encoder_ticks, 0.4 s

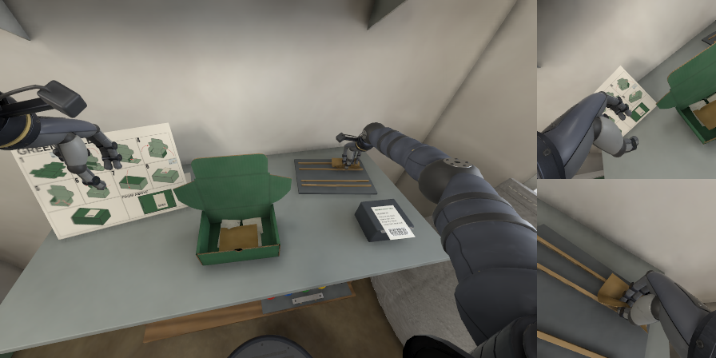R joints 77 37 -93 32 89 -46 9, 718 -453 869, -12 3 -99, 97 -20 -12, 3, tips 15 36 125, 21 55 126, 4 53 126, -12 53 121, -28 50 109. L joints 83 61 -47 128 76 -105 57, 447 250 1175, 0 0 -100, -100 0 0, 40, tips 15 -19 124, 24 -74 125, 6 -74 125, -10 -40 66, -21 -39 60. Torso joints 713. Base. Camera 131 -13 1427, 70 -11 -71, -16 -99 0
2927,2467,988,2413,3065,1526,2147,3,15,36,125,21,55,126,4,53,126,-12,53,121,-28,50,109,2993,2744,1515,3504,2914,859,2700,40,15,-19,124,24,-74,125,6,-74,125,-10,-40,66,-21,-39,60,713,0,0,2048

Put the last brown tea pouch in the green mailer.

2937,2476,987,2429,3058,1517,2158,0,15,46,124,21,50,125,4,47,125,-12,47,122,-28,49,109,2993,2745,1516,3505,2914,859,2701,40,15,-19,124,24,-74,125,6,-73,125,-10,-40,66,-21,-39,60,713,0,0,2048
